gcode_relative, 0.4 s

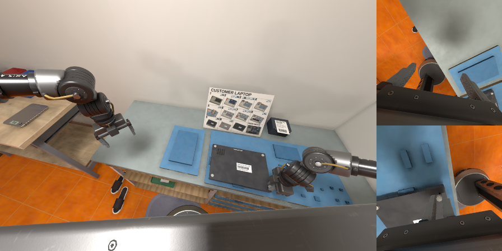R 258 -437 896, 0 0 -100, -96 27 0, 15. L 455 296 1099, 0 0 -100, 54 -84 0, 110. Base. Camera 116 -4 1593, 63 -3 -78, -5 -100 0

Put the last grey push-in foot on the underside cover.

T1 G91 G1 X-0.7 Y-0.2 Z-6.8 A0.0 B0.0 C0.0 S12.2
